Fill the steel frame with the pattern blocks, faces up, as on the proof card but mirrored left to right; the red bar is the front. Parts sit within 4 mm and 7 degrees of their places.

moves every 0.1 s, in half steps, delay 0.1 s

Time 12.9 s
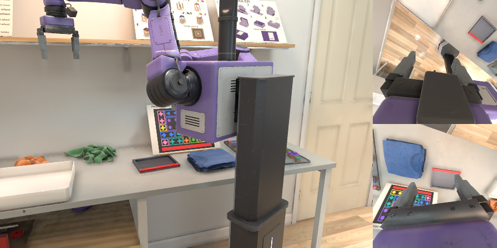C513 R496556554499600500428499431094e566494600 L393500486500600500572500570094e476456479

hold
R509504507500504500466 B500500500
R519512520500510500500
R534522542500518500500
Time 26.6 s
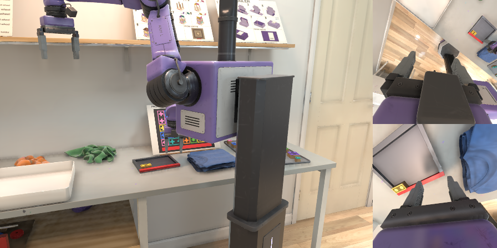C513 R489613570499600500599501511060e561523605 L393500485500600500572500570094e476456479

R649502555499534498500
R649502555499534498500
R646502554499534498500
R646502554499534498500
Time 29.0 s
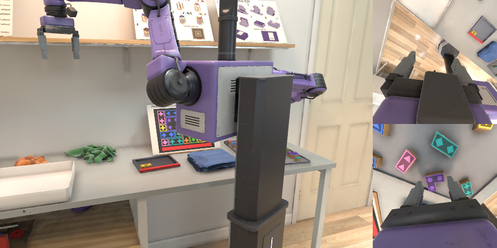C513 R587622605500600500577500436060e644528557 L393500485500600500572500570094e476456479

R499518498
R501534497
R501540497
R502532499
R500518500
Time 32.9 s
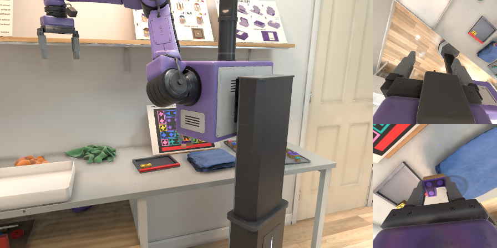C513 R494608587501600500600499502051e566521605 L393500485500600500572500570094e476456479

R350498469499468503500
R352500468501468502500
R353500470501468502500
R360504472501468502500
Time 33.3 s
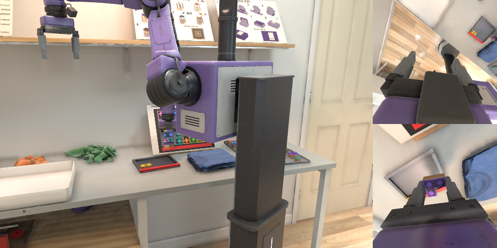C513 R474608583501600500599499517051e549522601 L393500485500600500572500570094e476456479

R367512473499470503500
R383524477499472503500
R400534482499476503500
R424544487501482504500
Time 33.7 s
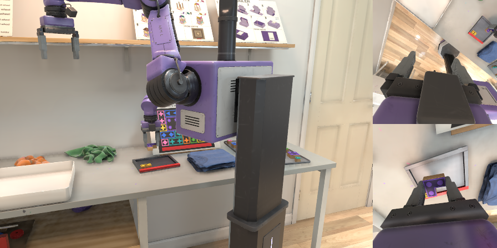C513 R451610579501600499594499535051e527528587 L393500485500600500572500570094e476456479

R445548492501486504500
R464546497
R480540499501494502500
R490528502
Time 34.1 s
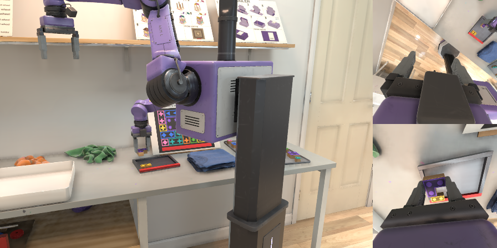C513 R442617577500600500591500542051e520534579 L393500485500600500572500570094e476456479

R496516501
R499508503
hold
hold
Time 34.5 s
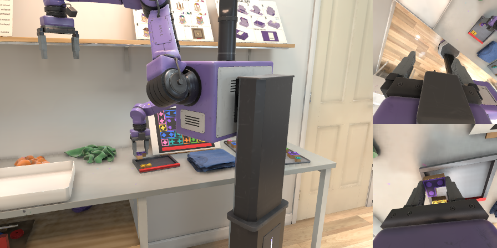C513 R441620577500600500590500543051e519535578 L393500485500600500572500570094e476456479

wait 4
R501504502
R499508503
R499514503
R498518501
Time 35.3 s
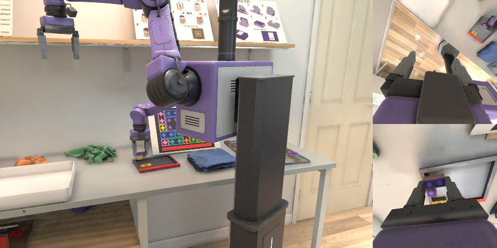C513 R441621577500600500590500543051e519536577 L393500485500600500572500570094e476456479

R500524500
R500528500
R500528500
R497522503
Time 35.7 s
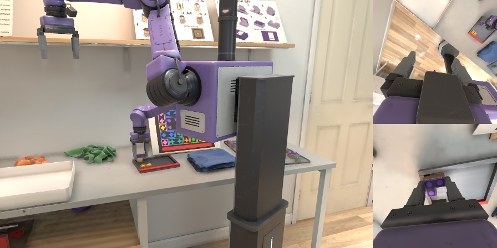C513 R441624577500600500590500543051e518538575 L393500485500600500572500570094e476456479

R496516501
R498510501
hold
hold
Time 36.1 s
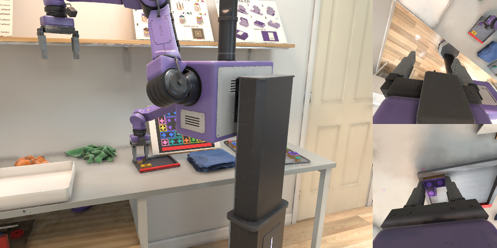C513 R440627578500600500590500543051e518540574 L393500485500600500572500570094e476456479

hold
R498502501500502500510
R498500501500502500508
hold
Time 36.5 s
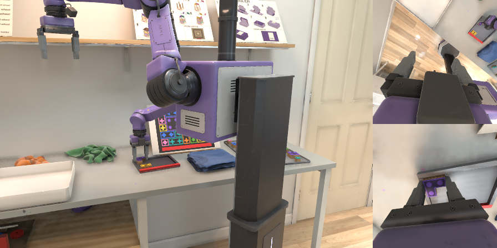C513 R440627578500600500591500542059e518540574 L393500485500600500572500570094e476456479

R500500500
R502498499
R502484499
R504468499
R521452494
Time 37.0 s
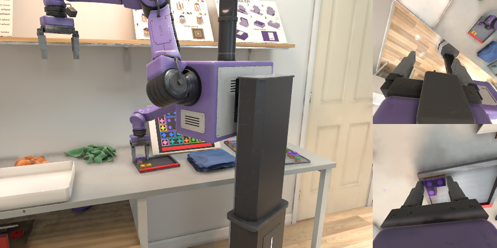C513 R440626578500600500591500542059e518539575 L393500485500600500572500570094e476456479

R547442488
R584442479
R616444471500502500500
R638456469
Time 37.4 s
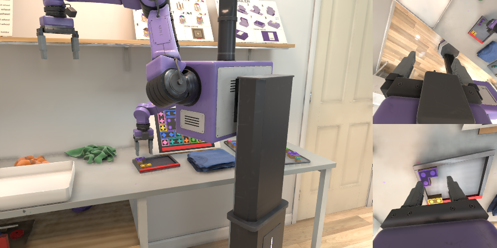C513 R450617575499600501591500542059e527530587 L393500485500600500572500570094e476456479

R649468469
R650482473499502498500
R648490478499504496500
R644496484
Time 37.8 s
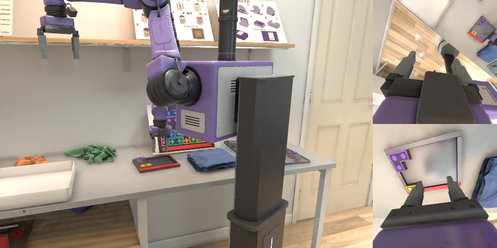C513 R472613571499600501591501540059e544524599 L393500485500600500572500570094e476456479

R641500491
R637502497499502498500
R633502503499504498500
R627500510
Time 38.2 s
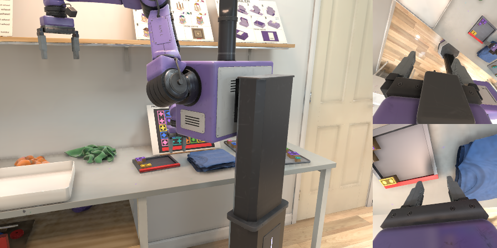C513 R493613570499600501592500539059e561521605 L393500485500600500572500570094e476456479

R623500516
R617500524499502498500
R615502530499502498500
R609502536499504498500
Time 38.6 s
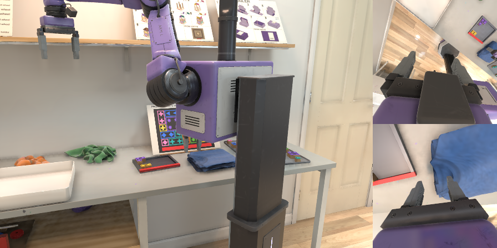C513 R512613572499600500593501538059e579519606 L393500485500600500572500570094e476456479

R607502542
R601500548
R596500552499502498500
R592502558500504500500
